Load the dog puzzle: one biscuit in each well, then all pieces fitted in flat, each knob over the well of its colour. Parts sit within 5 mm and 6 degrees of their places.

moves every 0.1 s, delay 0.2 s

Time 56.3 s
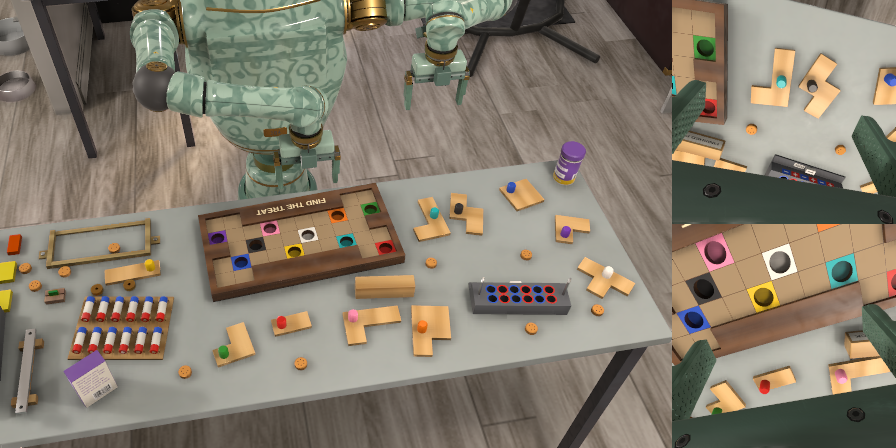C548 R489772521500600499599500515110e418708525 L561753566500600500599500514110e602716621

hold
B502499497
B505496489
R499500499 B510492479
B516488470
B520485462
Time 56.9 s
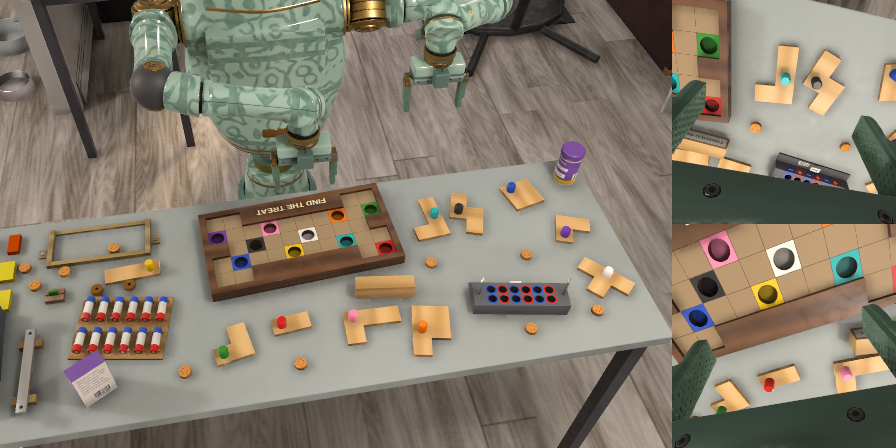C548 R485772518500600499599500512110e413708524 L558753560500600500599500511110e600716614

B523483455
L499499500 B524481451
B525480448
B525480449
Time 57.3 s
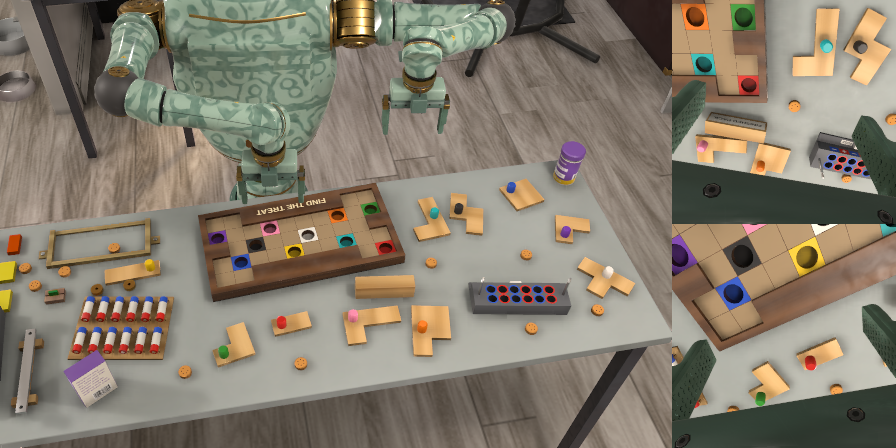C548 R465772505500600499600500498110e395708521 L543753537500600501600500498110e592716585

B525481451
B523483456
B519485462
B515488470
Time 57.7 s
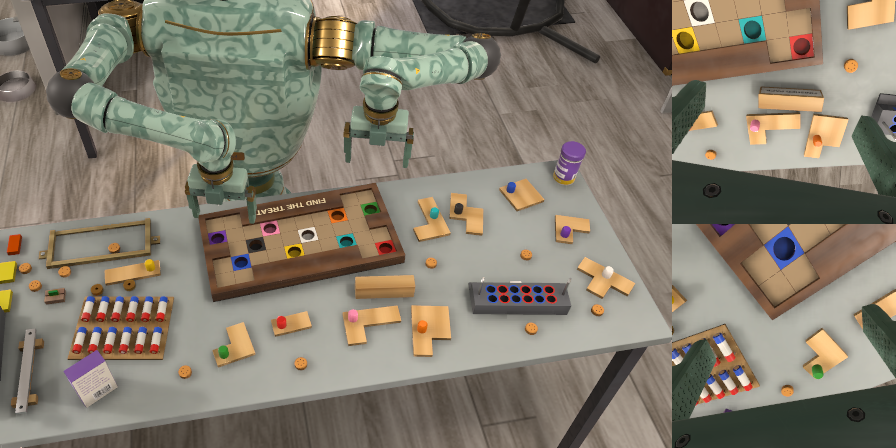C548 R440772494500600499599500483110e373708521 L521753514500600501599500483110e578716555

B510492480
B505497490
hold
hold
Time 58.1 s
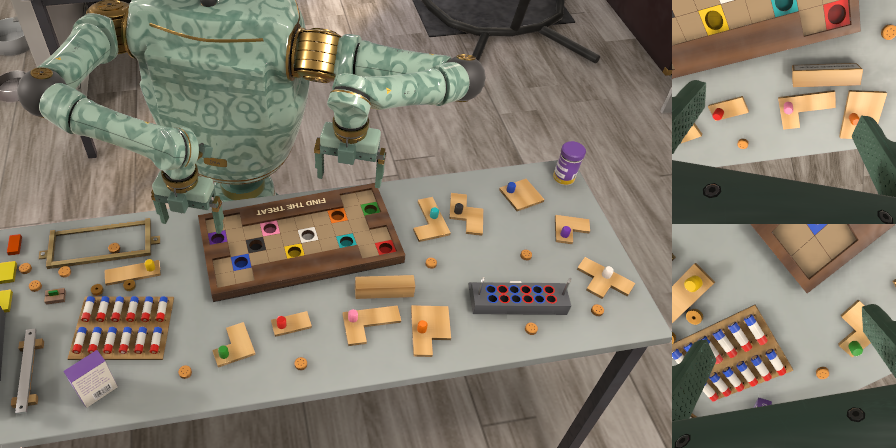C548 R428772491500600499597499477110e364708522 L511752505500600501597500476110e570716542

hold
hold
R499500500
hold
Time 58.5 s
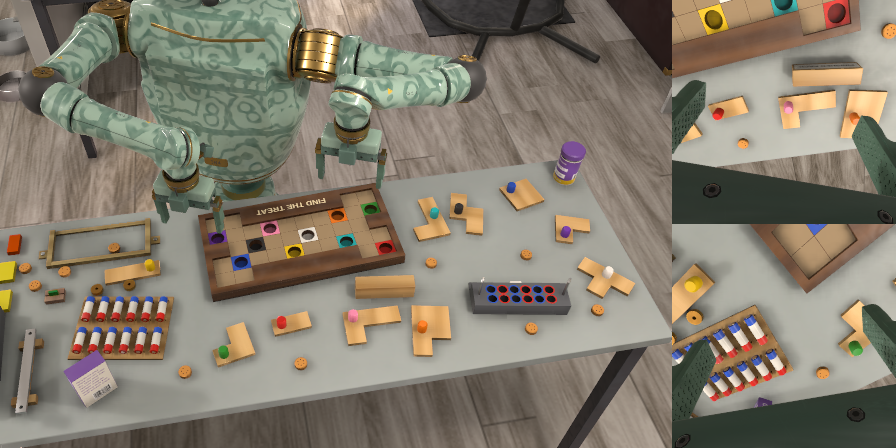C548 R429772491500600499597500477110e364708522 L512753505500600500597500476110e570716542

hold
hold
hold
R495500500500501500460 L498501497500500500460
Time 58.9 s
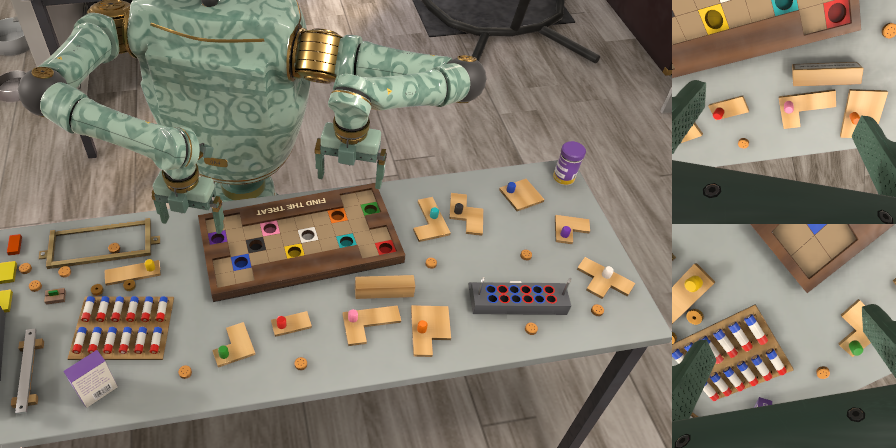C548 R429772491500600499597500477110e364708522 L512753505500600500597500476110e570716542

R489501500500503500460 L497504491500499500460
R475505500500508500460 L492510479500498500460
R461509500500512500465 L487517468500497500466
R452513500500515500500 L484525463499497500500
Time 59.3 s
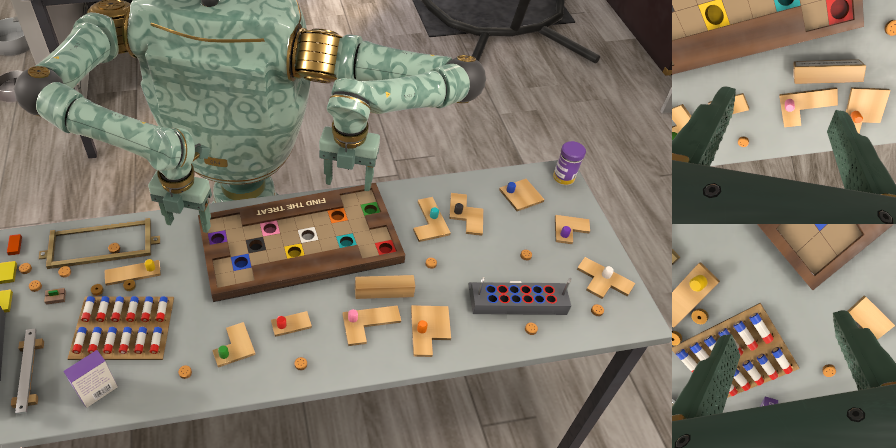C548 R424773491500600499596500471064e359708523 L510755501500600501598500478058e569714539

R448517500500516500500 L484531462499497500500
R449521500500515500500 L486535464499496500500
R450523501501515500500 L487538466
R450525501501516500500 L488541467498497500500
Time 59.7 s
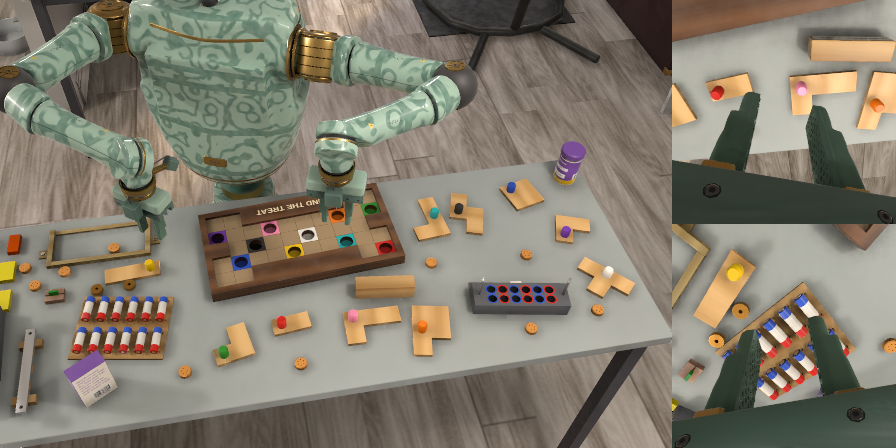C548 R402780491500600499587499450036e341712529 L503768485500600502599500483036e562710526

R451525500500515500500 L488541468498497500500e479506473
R451525500500515501500 L488541469499497500500e478506473
R451524500500515501500 L488541470499497501500
R451525500500515500500 L488540469499497501500
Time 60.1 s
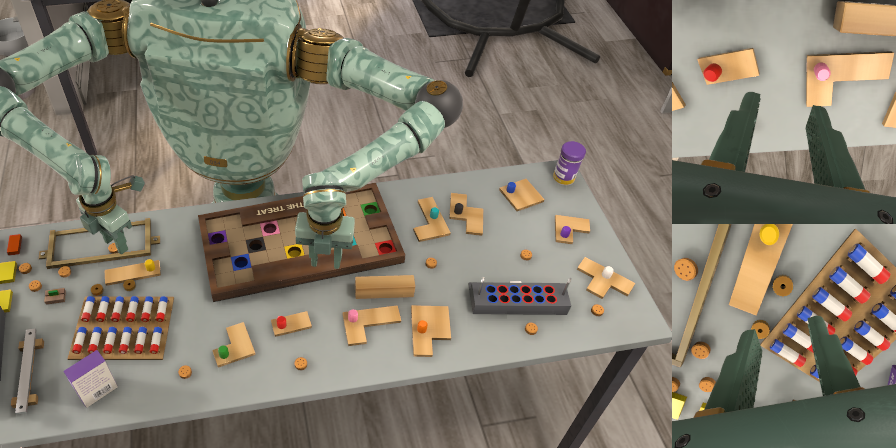C548 R380792491500600500573499431036e328719538 L498786471501600501599500488036e552712514

R452525500500515500500 L487539467499497500500
R451524500500515501500 L485536464498497500500
R450524500500515501500 L485533462498497500500
R450522500500516500500 L485527462499496500500
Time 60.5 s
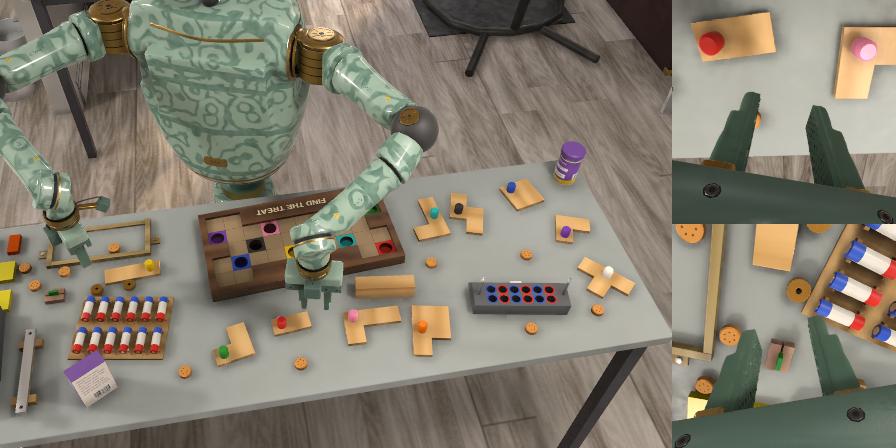C548 R358803491500600500555500416036e319724548 L492803456500600501600500492036e539720503

R449519500500516500500 L486520465499496501500
R451514500499515500500 L490512476
R457510500499513500500 L494505487
R471505501500509501500 L498501495
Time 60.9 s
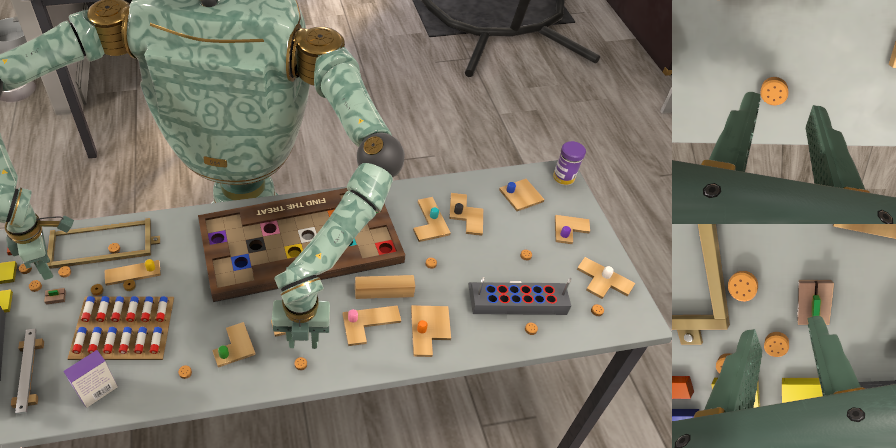C548 R336812491501600500533500406036e314729555 L486813442500600501600500497036e524728496

R485502500500505501500
L501499499
R499499500
hold
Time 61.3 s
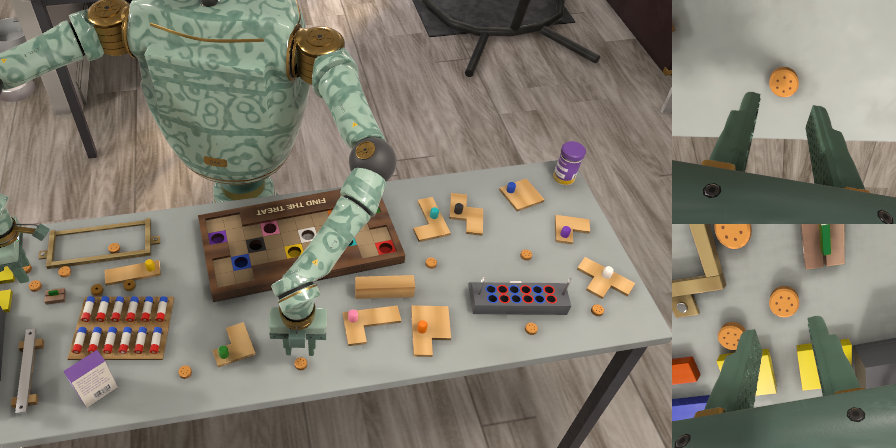C548 R327813491500600500524500403036e313730557 L486814441500600501600500497036e522729495

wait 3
R501499500
hold
R501499501
hold
hold
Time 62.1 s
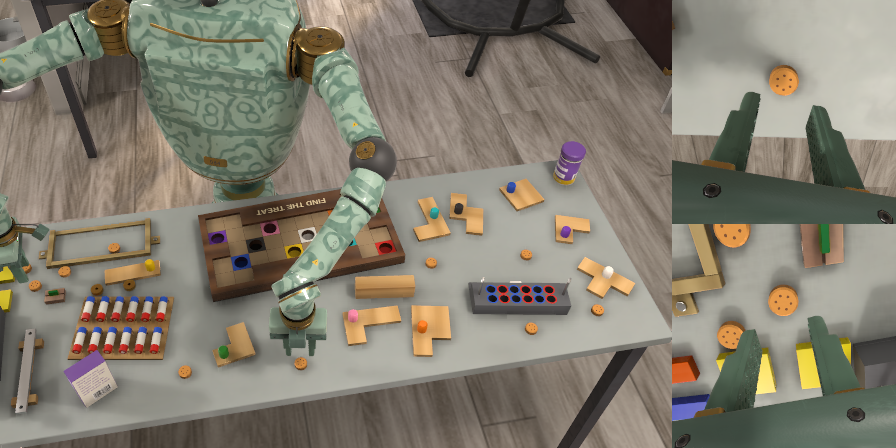C548 R327813491500600500525500403036e313730557 L486813441500600501600500497036e522729495

hold
R501507500
R501515499
R501520500
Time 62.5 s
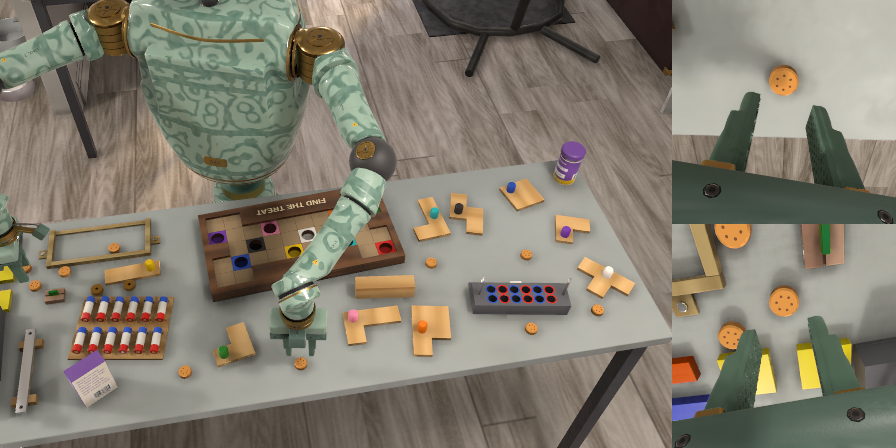C548 R327814491500600500525500403036e313731556 L486813441500600501600500497036e522729495

R501522500
R502520501
R501515500
R500508500
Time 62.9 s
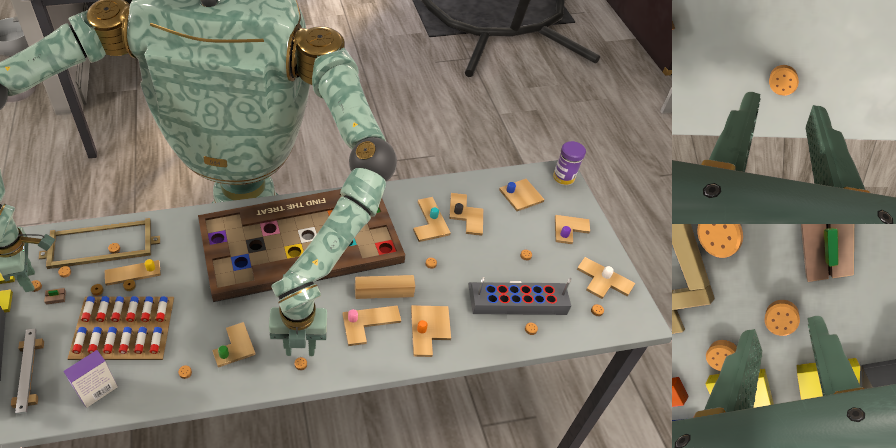C548 R328823491500600500525500403036e315736554 L486813441500600501600500497036e522729495

R500503500
R500501501
hold
hold
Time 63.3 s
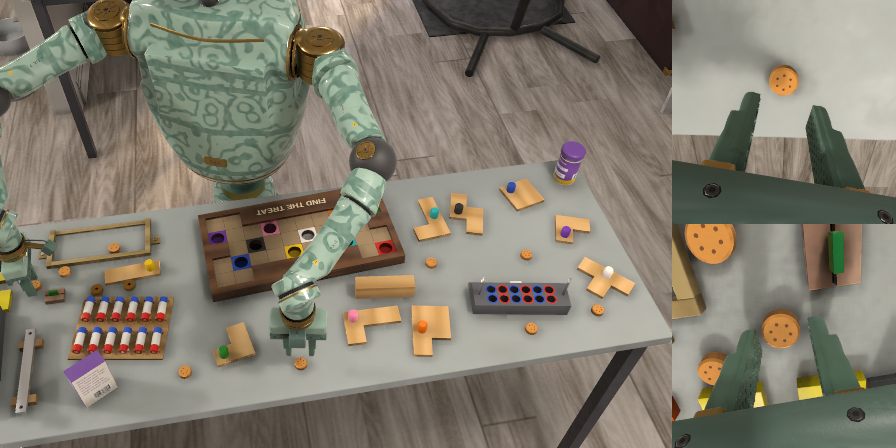C548 R328826491500600500525500403036e316737554 L486813441500600501600500497036e522729495

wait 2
R500499500500500500497
hold
R500500500500500500497
hold
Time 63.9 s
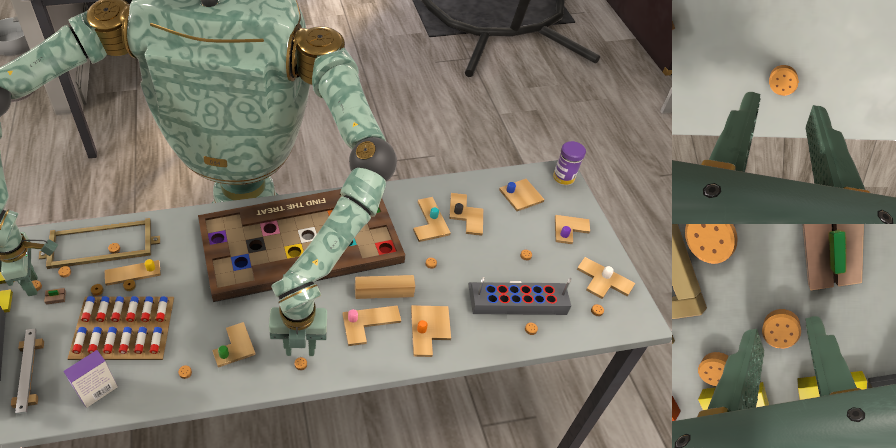C548 R328826491500600500525500403033e316737554 L486813441500600501600500497036e522729495

R500499501500500500497
R500499501
R500499501500500500497
hold
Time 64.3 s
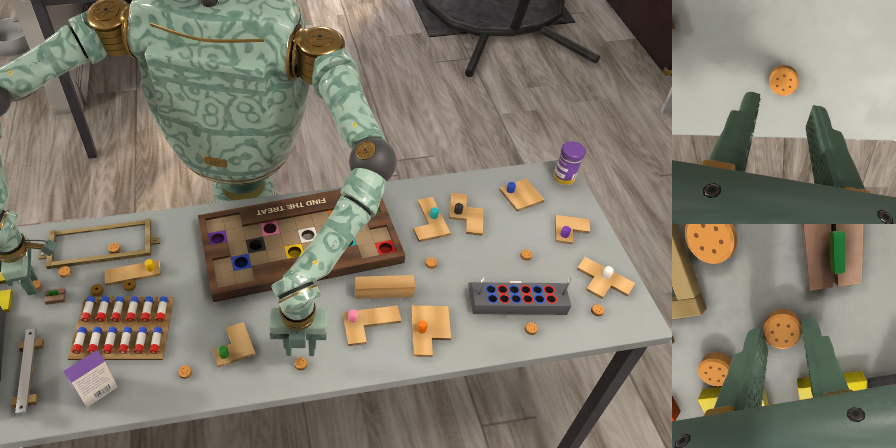C548 R328826491500600500525500403027e316737554 L486813441500600501600500497036e522729495

R500499500
R501494500500500500496
R503486501500500500509
R511476502
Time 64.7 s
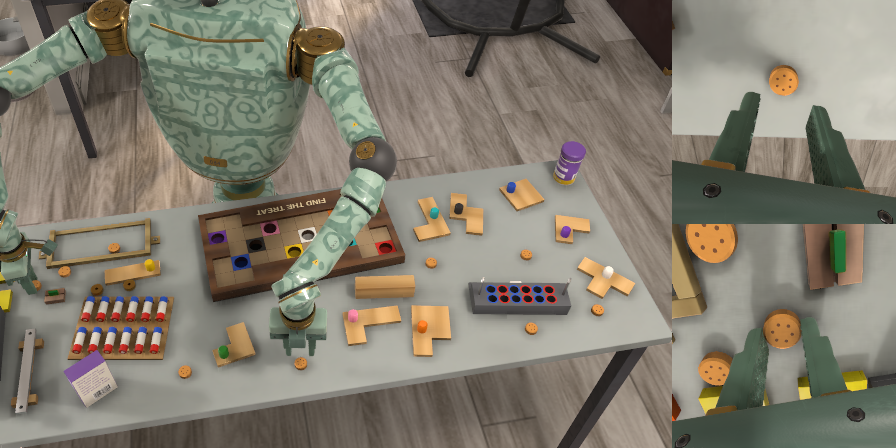C548 R328825491500600500525500403026e316736554 L486813441500600501600500497036e522729495

R521470502
R534477504
R544489506
R550496506
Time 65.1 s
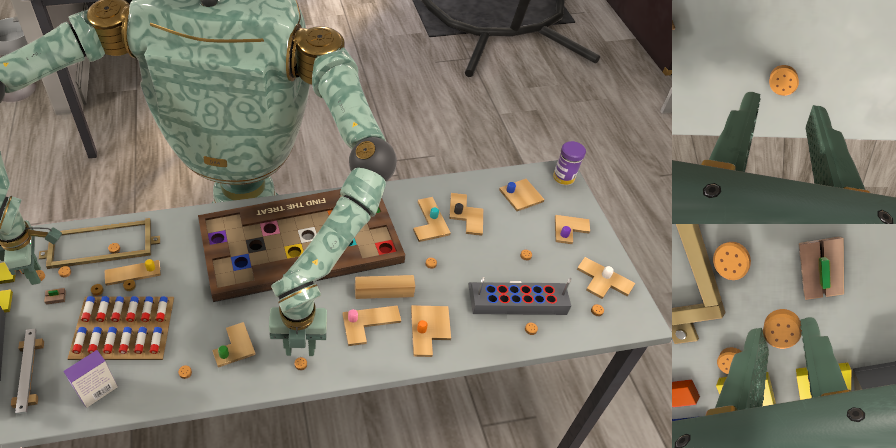C548 R337814492500600499525500403026e314731555 L486813441500600501600500497036e522729495

R552499506
R553500507
R552500507
R552499506
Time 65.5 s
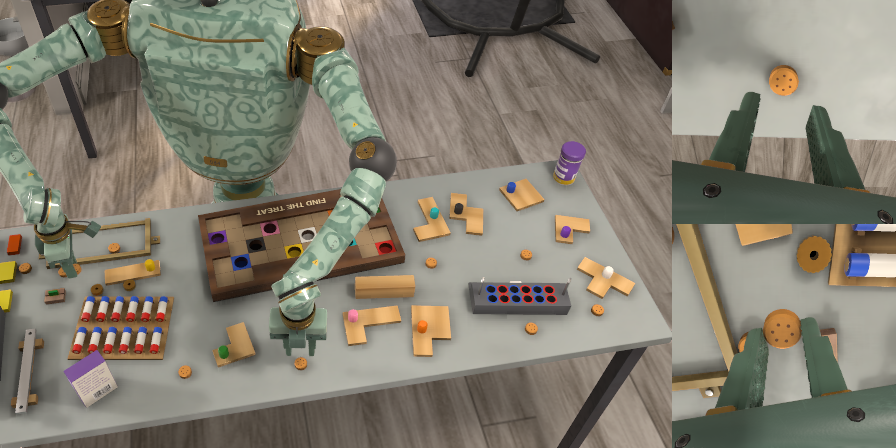C548 R360814494500600500525500403026e319732548 L486813441500600501600500497036e522729495

R553499506
R553499507
R552500507
R552500506
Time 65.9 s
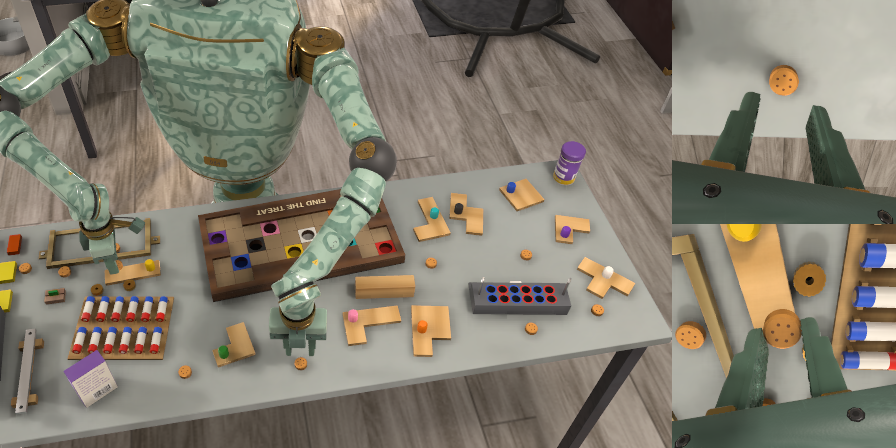C548 R383814497500600500525500403026e329734538 L486813441500600501600500497036e522729495

R552499506
R552499506
R553499506e537510484
R552499506
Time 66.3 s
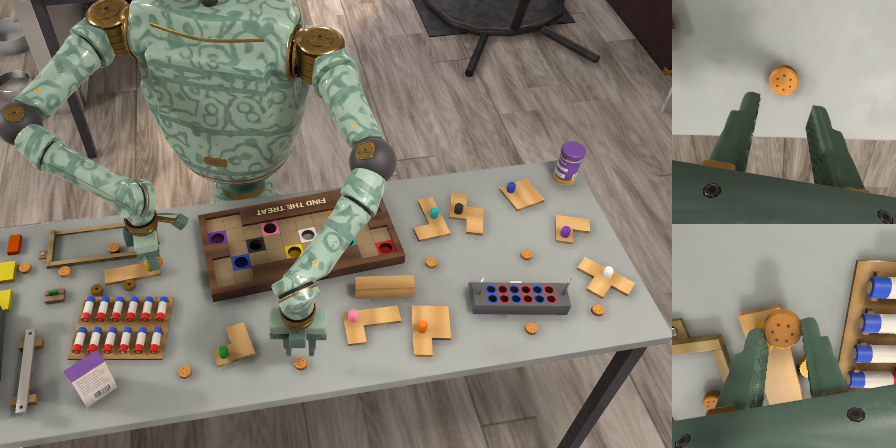C548 R406814499500600500525500403026e344737529 L486813441500600501600500497036e522729495

R551500507
R552499507
R551499506
R547499506
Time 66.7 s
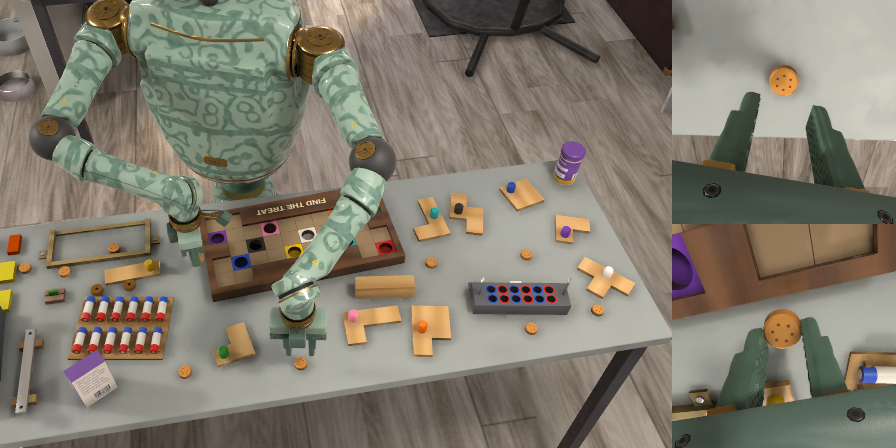C548 R429814501500600500525500403026e363740523 L486813441500600501600500497036e522729495

R541500505
R527500503
R513499502
R505499501
